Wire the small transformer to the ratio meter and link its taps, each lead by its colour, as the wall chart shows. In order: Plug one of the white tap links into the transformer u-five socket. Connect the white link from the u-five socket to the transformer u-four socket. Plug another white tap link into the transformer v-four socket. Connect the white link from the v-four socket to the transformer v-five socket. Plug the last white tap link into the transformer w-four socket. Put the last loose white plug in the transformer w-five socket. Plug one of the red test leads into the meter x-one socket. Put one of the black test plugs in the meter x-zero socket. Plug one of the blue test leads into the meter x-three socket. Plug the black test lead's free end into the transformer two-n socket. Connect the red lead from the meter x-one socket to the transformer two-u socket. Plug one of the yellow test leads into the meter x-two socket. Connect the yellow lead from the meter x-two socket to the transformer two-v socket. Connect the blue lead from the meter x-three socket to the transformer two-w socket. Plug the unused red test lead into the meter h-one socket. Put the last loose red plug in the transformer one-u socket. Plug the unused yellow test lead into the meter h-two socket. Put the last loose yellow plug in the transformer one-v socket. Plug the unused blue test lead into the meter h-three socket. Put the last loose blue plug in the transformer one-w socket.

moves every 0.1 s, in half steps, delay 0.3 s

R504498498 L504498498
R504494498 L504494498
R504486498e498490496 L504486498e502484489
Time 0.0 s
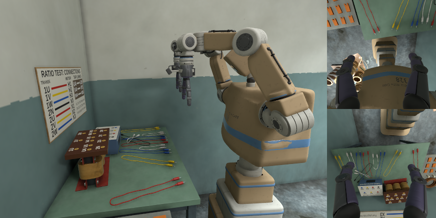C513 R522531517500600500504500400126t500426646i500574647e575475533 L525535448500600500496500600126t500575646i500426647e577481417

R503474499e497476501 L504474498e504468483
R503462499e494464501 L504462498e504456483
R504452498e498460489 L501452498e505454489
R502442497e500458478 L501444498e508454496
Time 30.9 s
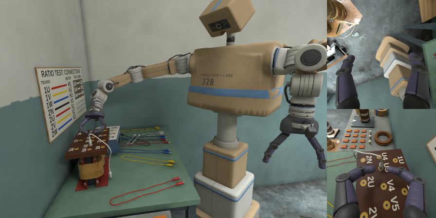C513 R414572449504561421400497492026t500479630i500521631e458510533 L598573377500600500404500528126t500575646i500426647e641479357

R591524453474514523500e521538544
R602540461475522519500
R604554476477530513500
R594570494483536508500
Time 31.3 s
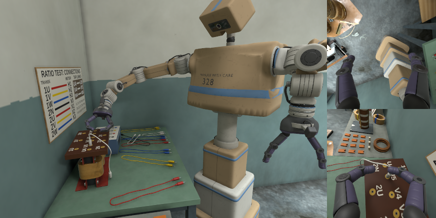C513 R425570443494552415402482496026t500479630i500521631e461512545 L598573377500600501404500528126t500575646i500426647e641479357

R579586508490538500500
R554598520498538496500
R532610527505538496500
R510610531508542498500e543582459
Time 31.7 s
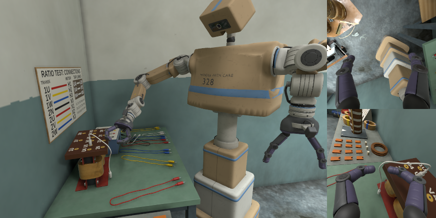C513 R445585439468539414406476524026t500479630i500521631e467528548 L598573377500600501404500528126t500575646i500426647e641479357

R493602532511542502500
R476592532511544505500
R467576531512540508500
R467556526512534508500
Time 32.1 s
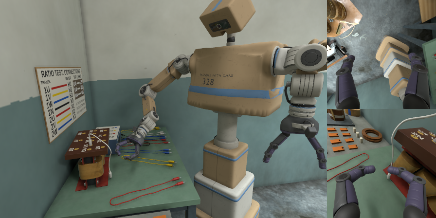C513 R448605445449544426414477546026t500479630i500521631e474541544 L598573377500600500404500528126t500575646i500426647e641479357

R475536519510524507500
R485522511505516506500
R493508507502508504500
R498502503
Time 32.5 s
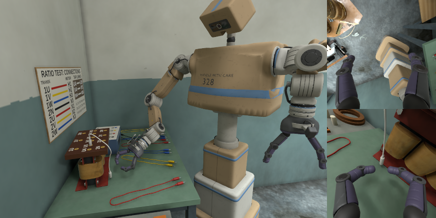C513 R441619451430546445430470564026t500479630i500521631e483553535 L598573377500600500404500528126t500575646i500426647e641479357

hold
hold
hold
hold
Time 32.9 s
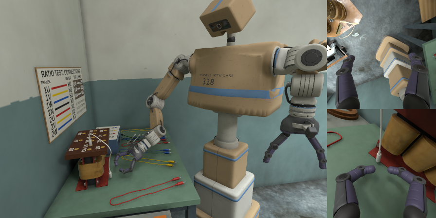C513 R439622452426545450434467567026t500479630i500521631e486556532 L598573377500600500404500528126t500575646i500426647e641479357

hold
R499498502
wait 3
R498500496497508498500
R495502489492516497500
R493504478488522497500e521516451
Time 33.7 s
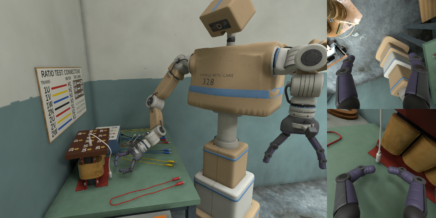C513 R439622452426545450434467567026t500479630i500521631e486556532 L598573377500600501404500528126t500575646i500426647e641479357

R488506472486526495500
R482506473488520497500
R479506481494512498500
R479504485
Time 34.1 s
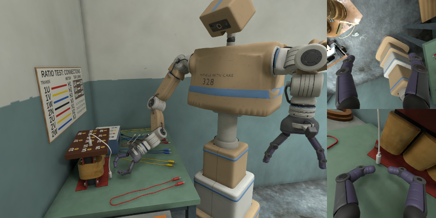C513 R438623450423544455440472575026t500479630i500521631e489558526 L598573377500600500404500528126t500575646i500426647e641479357

R481502489498502499500
R487500494
R492500497
hold
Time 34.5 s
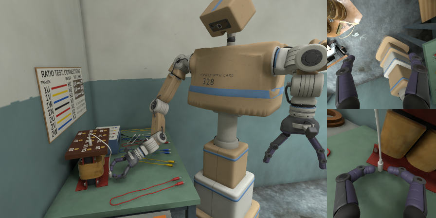C513 R433625445419543461448477582026t500479630i500521631e492560517 L598573377500600501404500528126t500575646i500426647e641479357

hold
hold
R500498500t500506500i500495500
R498498499
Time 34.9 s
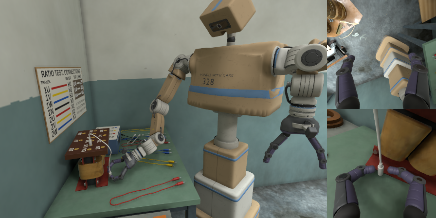C513 R431625443419543460448478582026t500479630i500521631e493560515 L598573377500600501404500528126t500575646i500426647e641479357

Ri500495500
Rt500503500i500495500
Rt500502500i500495500
Rt500503500i500495500
Rt500504500i500495500
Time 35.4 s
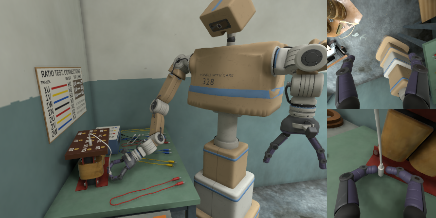C513 R431625443419543460448478582015t500484631i500516631e493560515 L598573377500600501404500528126t500575646i500426647e641479357

R502496501t500502498i500495497
R503490502t500508493i500485490
R505484503t500514489i500477482
R507472507t500515489i500476482
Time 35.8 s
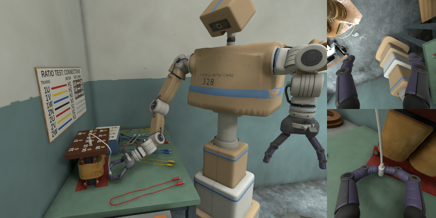C513 R431625443419543460448478582009t500487631i500513632e493560515 L598573377500600501404500528126t500575646i500426647e641479357

R512462508t500515490i500476483
R518456510t500515491i500476484
R526456508e482490519
R537450506497502498500e483490518
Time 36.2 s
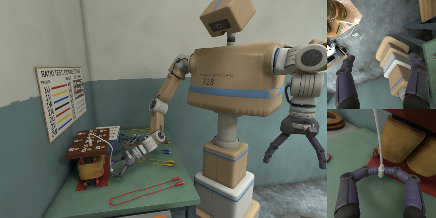C513 R432621444419543461448478582006t500488628i500510629e491559517 L598573377500600501404500528126t500575646i500426647e641479357

R540440501492504494500e487492513
R537424492488506489500e485488507
R529410483483508486500e481484496
R511396476481510485500e476480486
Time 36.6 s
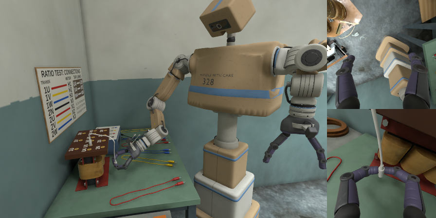C513 R438612445420544460448480583005t500488628i500510629e487557523 L598573377500600501404500528126t500575646i500426647e641479357

R490388472482512488500e473478472
R465398469486518493500e478476451
R447410468491526496500e482474427
R430428471494536501500t500513493i500478485e491470407
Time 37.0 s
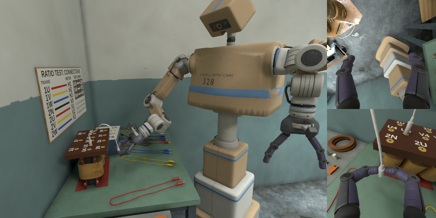C513 R443592441422548459451495587005t500488628i500510629e483554524 L598573377500600501404500528126t500575646i500426647e641479357

R423442474499542504500t500514492i500477484e500466393
R423448481500548507500i500476483e503454390
R434456491502548508500t500515491e507452401
R448466498502540511500e516462421
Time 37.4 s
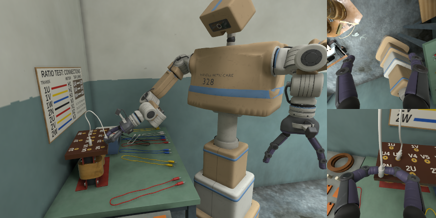C513 R430576435416547474471502596005t500488628i500510629e479548510 L598573377500600500404500528126t500575646i500426647e641479357

R462480503500532510500e525480439
R477502506500520507500e526496462
R485518507501510503500
R493524507499504502500
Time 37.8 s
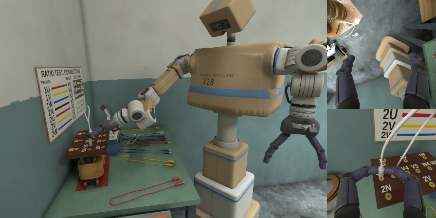C513 R417568433409542502501499600005t500488628i500510629e481539490 L598573377500600500404500528126t500575646i500426647e641479357

R497524505
R499516504t500513493i500478485
R499508504t500510495i500482489
Rt500506497i500488493
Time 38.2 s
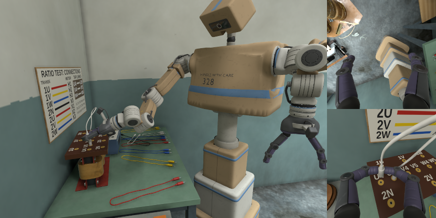C513 R413572433409540509509500600005t500488628i500510629e485540485 L598573377500600501404500528126t500575646i500426647e641479357

Rt500506497i500489494
hold
hold
hold
hold
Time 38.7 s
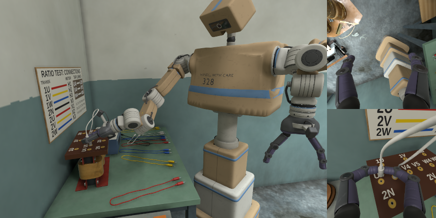C513 R413574433409540508509500600007t500487629i500510630e486541485 L598573377500600501404500528126t500575646i500426647e641479357

R501498506
hold
R501496506
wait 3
R502500504501500498500
R504504505
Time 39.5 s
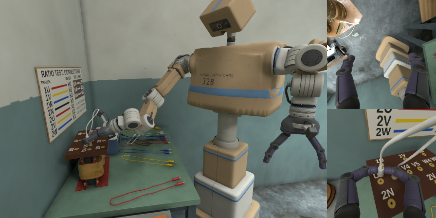C513 R413574434409540508509500600007t500487629i500510630e486541486 L598573377500600501404500528126t500575646i500426647e641479357

R504506505
R504504505
R504504505
R504506505501500498500
R502506504
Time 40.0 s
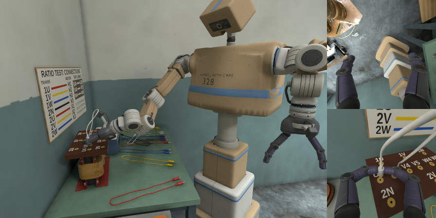C513 R414575434409540509509499600007t500487629i500510630e487541486 L598573377500600501404500528126t500575646i500426647e641479357

R502508504
R502508504
R502508504
R501508503
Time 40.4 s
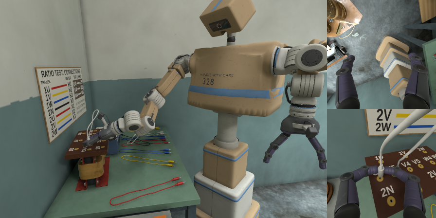C513 R414577434409541509509499600007t500487629i500510630e487542485 L598573377500600501404500528126t500575646i500426647e641479357

R501508503
R501508506
R501510506
R502512504t500509495i500486492
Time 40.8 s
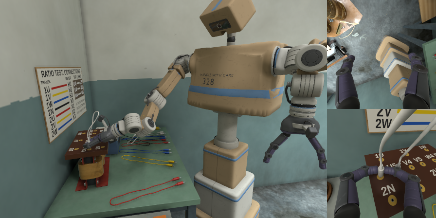C513 R414580434409541509509499600007t500487629i500510630e489543485 L598573377500600501404500528126t500575646i500426647e641479357

R502512504t500511494i500483490
R501514506t500512493i500481488
R501516506t500514491i500479486
R502516504t500515490i500477484
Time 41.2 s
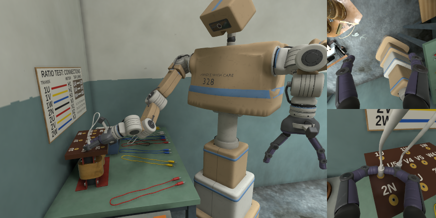C513 R414582434409540509509499600006t500487629i500510629e490544484 L599573377500600501404500528126t500575646i500426647e641479357

R504516505t500516490i500476483
R501498503500500500500
Rt500515491
hold
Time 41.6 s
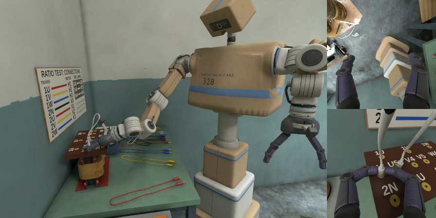C513 R414583434409540509509499600005t500488628i500510629e491544484 L599573377500600501404500528126t500575646i500426647e641479357

hold
hold
R502498504
R502496504
